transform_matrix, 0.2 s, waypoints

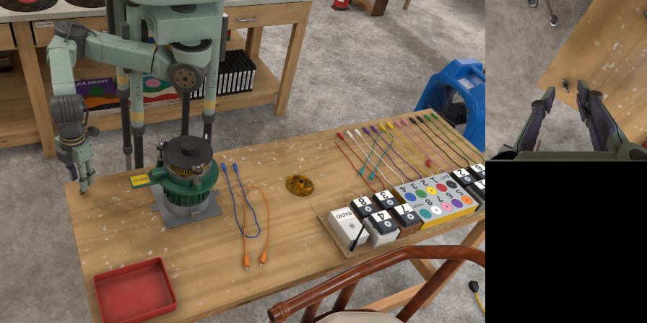R 436 -386 61, 0 0 -100, 81 59 0, 38. Base. Camera 1357 -430 998, -62 38 -69, 41 90 13
matrix: -0.591 0.807 0.003 0.436 0.807 0.591 0.002 -0.386 0.000 0.004 -1.000 0.061; gripper: 0.038
base: 0.000 0.000 0.000

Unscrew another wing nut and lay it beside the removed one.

matrix: -0.126 0.992 0.004 0.440 0.992 0.126 0.000 -0.376 0.000 0.004 -1.000 0.106
